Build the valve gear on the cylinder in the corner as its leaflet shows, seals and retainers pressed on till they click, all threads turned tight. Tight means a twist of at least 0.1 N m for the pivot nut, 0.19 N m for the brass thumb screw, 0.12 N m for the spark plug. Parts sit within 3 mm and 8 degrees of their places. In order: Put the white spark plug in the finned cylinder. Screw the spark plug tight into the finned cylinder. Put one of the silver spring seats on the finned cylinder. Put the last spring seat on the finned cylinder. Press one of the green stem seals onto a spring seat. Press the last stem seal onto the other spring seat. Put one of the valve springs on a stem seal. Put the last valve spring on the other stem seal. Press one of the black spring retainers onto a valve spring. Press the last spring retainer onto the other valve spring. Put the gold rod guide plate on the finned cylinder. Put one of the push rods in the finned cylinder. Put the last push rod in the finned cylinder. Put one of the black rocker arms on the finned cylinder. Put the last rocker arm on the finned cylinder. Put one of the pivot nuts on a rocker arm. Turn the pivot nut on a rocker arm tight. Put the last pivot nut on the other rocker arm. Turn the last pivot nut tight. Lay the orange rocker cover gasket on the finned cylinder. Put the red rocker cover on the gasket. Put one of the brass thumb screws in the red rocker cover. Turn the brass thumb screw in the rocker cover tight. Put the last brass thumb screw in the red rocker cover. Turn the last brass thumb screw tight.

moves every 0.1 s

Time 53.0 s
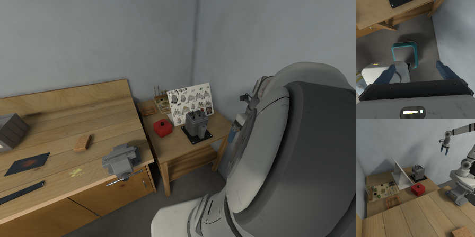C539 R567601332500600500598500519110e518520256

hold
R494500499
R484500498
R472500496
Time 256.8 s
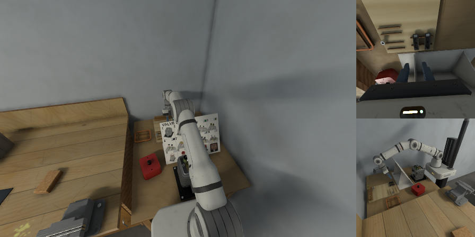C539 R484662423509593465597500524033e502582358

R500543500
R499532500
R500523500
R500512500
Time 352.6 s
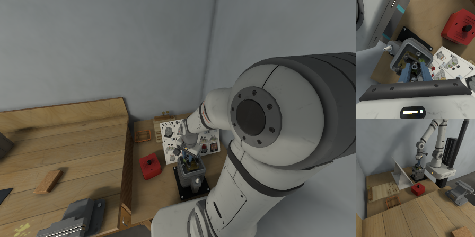C539 R509644336500600499419500559026e524519272

R500500500501500500474
hold
hold
hold
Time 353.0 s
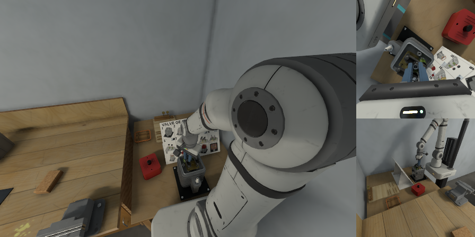C539 R509644336500600500419500558015e524519272

hold
hold
R498499502500504500500
R498499502500522501500
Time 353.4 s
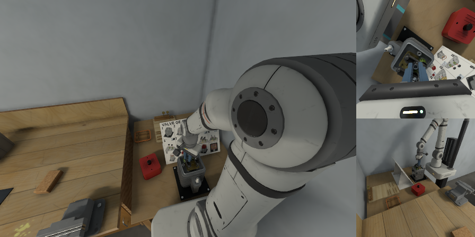C539 R509644336501600500422501563014e524519272

R498499502500543501500
R498499502500554500500
R498499502500556500500
R498499502500556500500
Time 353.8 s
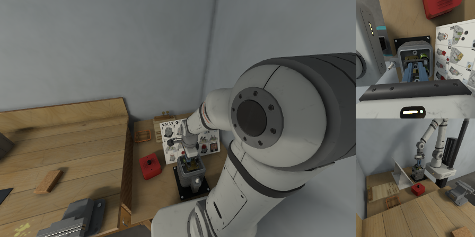C539 R509644335501600500486501599014e524519272

R498499502500556501500
R498499503501556501500
R498499503501556500500
R498499503500556500500
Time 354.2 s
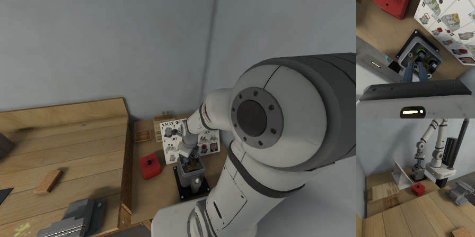C539 R509644335501600499562500579014e524519272

R498499503500556500500
R498499503501556500500
R498499503501556500500
R498499503501556500500
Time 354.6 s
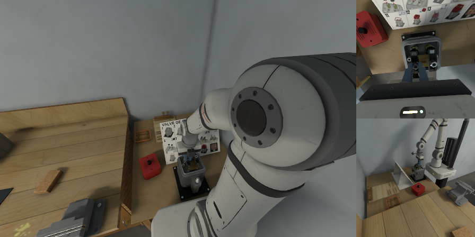C539 R509644335501600499600500510014e524519272

R498499503501556500500
R499499503501556500500
R499499503501556500500
R499499503501556500500
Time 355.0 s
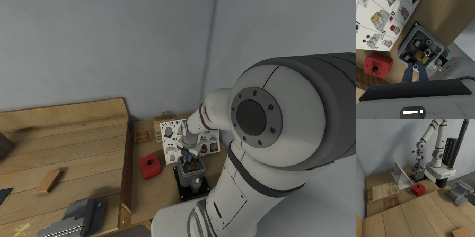C539 R509644335500600499576499435014e524519272

R499499503501556500500
R499499503501556500500
R499499503501556500500
R499499503501556500500
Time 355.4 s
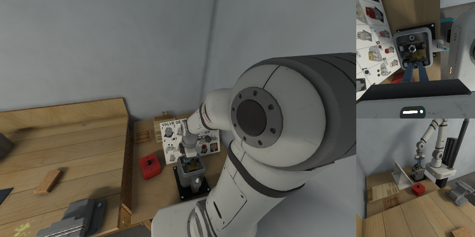C539 R509644335500600499506499400014e524519272

R500499503500556500500
R500499503500556500500
R500499502500556500500
R499499502500556500500
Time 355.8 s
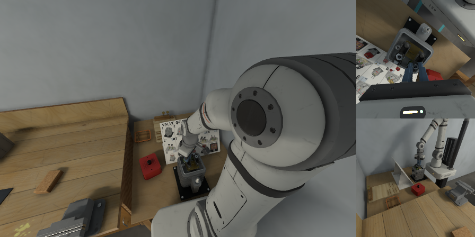C539 R509644336500600500432499427014e524519272

R499499502500553499500
R499499502500534500500
R499499502500513500500
hold
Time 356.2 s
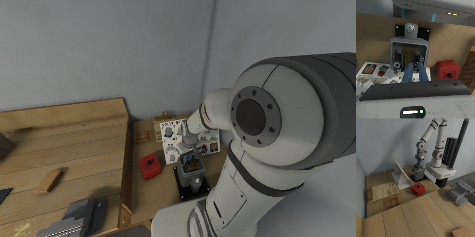C539 R509644336500600499409500458014e524519272

hold
R499499502501501500512
hold
hold
hold
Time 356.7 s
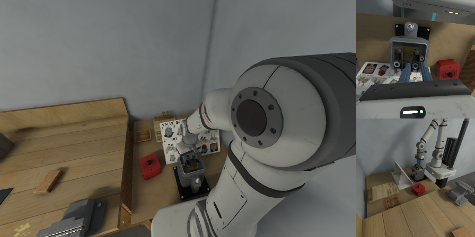C539 R509644336500600500409500459026e524519272

R500499500500496500500
R500499500500477500500
R500500500500457500500
R500500500500447500500
